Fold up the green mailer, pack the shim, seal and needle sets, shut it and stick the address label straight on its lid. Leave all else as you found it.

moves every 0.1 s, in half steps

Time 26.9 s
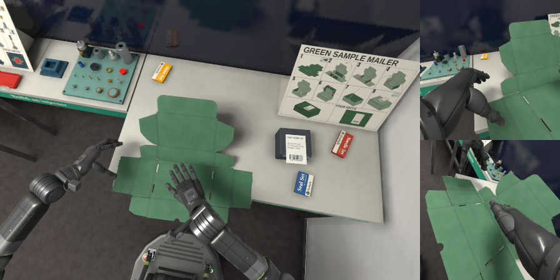C570 R481707271496600507451491587028t556604574i527640601m505653602r483645597l460623585e550691199 L415705302558580511491521403096t515512623i521394624m504394625r487393622l472396602e341682208

L503498499
R500500500
hold
hold
Rt501500500i500503496
Rt514488507i499497503m499497504r500499501
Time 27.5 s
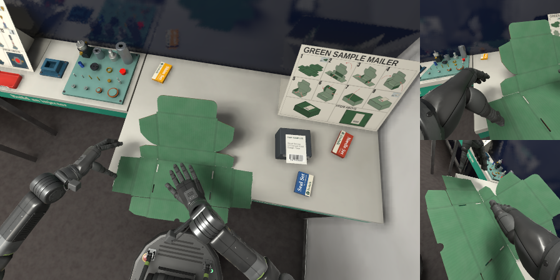C570 R481707271496600507451491587028t556604574i526640601m505653602r483645597l460623585e550691199 L415705302558580511491521403096t515512623i521394624m504394625r487393622l472396602e341682208

Rt522462524i497484513m499484513r501493508l501498502
Rt509432540i496474519m499471519r503484514l504495507
Rt471413543i496474516m500465516r504477517l508488512
Rt441419526i498483508m500471510r503476514l510485513
Rt449450509i499492503m500482504r502484508l507490508
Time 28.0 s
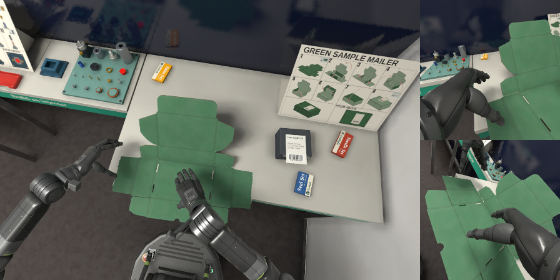C570 R481707271496600507451491587084t546512625i521609623m504615623r486621616l468612597e550691199 L415705302558580511491521403096t515512623i521394624m504394625r487393622l472396602e341682208

Rt471475498m500492502r501486506l503496503
Rt489491498l501499501
Rl501498502
R504502502500494500500t498501500i500498501m500497500r500496500 L504498491504502502500t500498501i500501500r500503500l500502501
R508508512499482497500l501496502 L511500470510506507500t500491502i500504501m500502500
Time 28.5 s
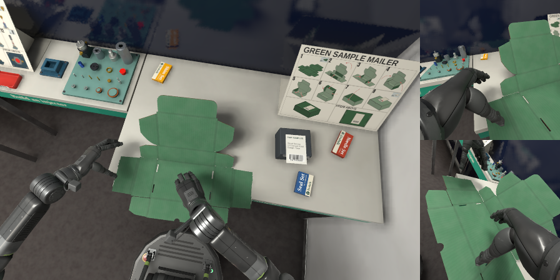C570 R481708271496600507449492586096t515488623i521606624m504606625r487606622l471606601e550691199 L415705301558580512490521403096t515512623i521395624m504394625r487394622l472396603e341682208

R515512522499470497500t500503501i500496501m500496500r500496500l501495503 L515502452515508511500t500496501i500503501m500504500r500503500l500502501
R516514522497466497500i500497501 L518504444516510514500t500492502i500507502m500504500r500503500l500502501
R516514522497466497500t500504501i500496500m500496500r500496500 L517504446518510514500t500501500i500503501m500501500r500501500l500498499
R515512522499466497500t500508502i500497501m500499500l500498501 L517504446518510514500t500499500i500503500m500504500r500504500l500501501
R514512523499464497500t500501500i500499500m500499500r500499500l500499500 L518506444518510514500t500493501i500502500m500502500r500505500l500504502
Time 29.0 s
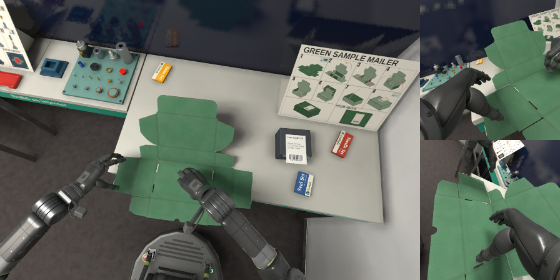C570 R484711277497600504426495567091t515494625i521600626m504601625r487601622l472601604e555685204 L419707288550585520479534408091t515505625i521401626m504398625r488398622l472397603e339683197

R515514522497466497500t500502500i500498500m500498500r500497500l500497501 L517504446518510514500t500501500i500499500m500501500r500501500l501500500
R514514523497466497500t500512502i500493501m500495500r500495500l500496502 L517504446516512514500t500498499i500503499m500504500r500504500l500501501
R515514522499466497500t500502499i500498499m500496500r500497500l500503499 L517506446516512514500t500500499r500505500l500501501
R514514523499466497500t500501499i500497499m500495500r500495500l500500501 L516506448518510514500t500494499i500507499m500505500r500505500l500506503
R515514522497464497500i500498499m500496500r500497500 L515506445518510514500t500497500m500505500r500505500l500507503
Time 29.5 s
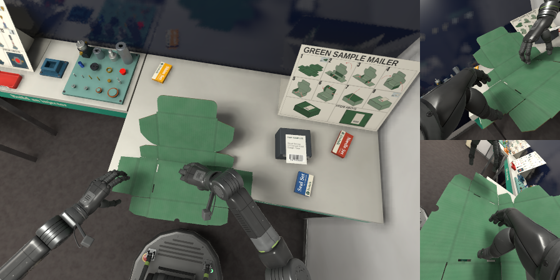C570 R488716283499600502408499540081t515500625i521595625m504596625r488596622l472600605e553680212 L423708274541586530465545418081t515501625i521406625m504403625r488406622l472402606e339684184

R513516521497466497500t500502499i500495500m500495500r500495500l500494503 L517506446516510514500t500496500i500506500m500505500r500505500l500504502
R511520520499470497500t500501500i500498500m500499500l500494503 L517506446517510512500t500496500m500505500r500505500l500503501
R508526517499476497500t500511501i500493501m500497500r500496500l500493503 L521510446517512512500i500505500m500505500r500505500l500505502
R504534511499486497500t500504500i500497500m500496500r500497500l501500500 L531518444519512511500t500497500m500505500l500504501
R500538504500494500500t500511500i500494500m500497500l500498501 L545532448520512504500t500497500i500504500m500505500r500504500l500506501
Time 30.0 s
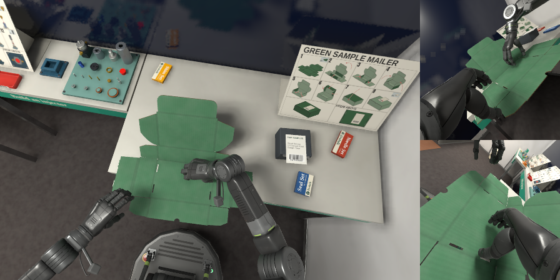C570 R490721287502600500402502517070t515505625i521589626m504592625r488590622l472592608e548678218 L427711261535585539453552429068t515495625i521413625m504411625r488412622l472409609e342685170

R500534500t500498499i500500499 L560548457519512497500t500496500m500505500l500504500
R500526500t500498500i500501500m500499500 L570558465517512492500i500503500m500504500r500503500l500501499
R503532499 L576564472516512489500t500496500l500498499
R504540500i500504501 L563554480511512490500t500491499i500506500m500503499l499498498
Rt499497500i500505501m499501501 L536530492505506493500t499500500i500500501m500501500l499495498
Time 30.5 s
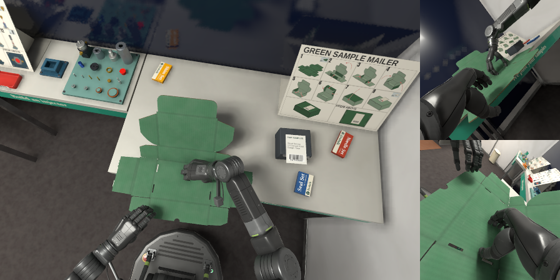C570 R489725288500600501401500516064t516507624i522584625m504587625r488589622l472591609e546679219 L445725249545575549449566445056t515488625i521418625m504417625r488416622l473416611e356693160

Ri499507500 L510508502501502498500t500501500i500499500l500502499
Ri499508500m499502501 Ll500499499
Ri499509500 L499500506
Rt498498500i499510500 L510502517
Ri498511500 L534506548
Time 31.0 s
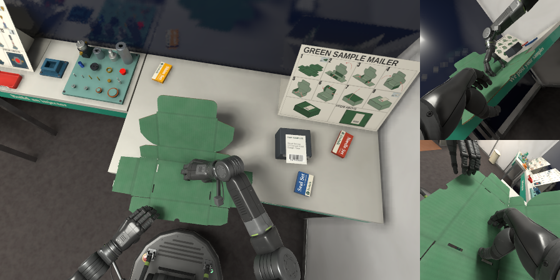C570 R489725288499600501401499515064t516506624i522584625m504587625r488589622l472591609e546679219 L447726249546574549449567446057t515489625i521417625m504417625r488417622l473415609e358695162

Rt497497500i498512500 L547496562t500499500i500501500r500502500l500502500
Rm499503501 L531466544t500492499i500504500m500502499
R500502504500500500500t497499500i498511500m499500501r500498500l500499500 L495504498t500499500i500501500m499500500r500502500
Ri498511499 L486520487t500492500i500503500m500502500r500505500l500505500
Ri500500499m500499501l500499500 Lt500487499i500506500m500504500r500501500l500501500
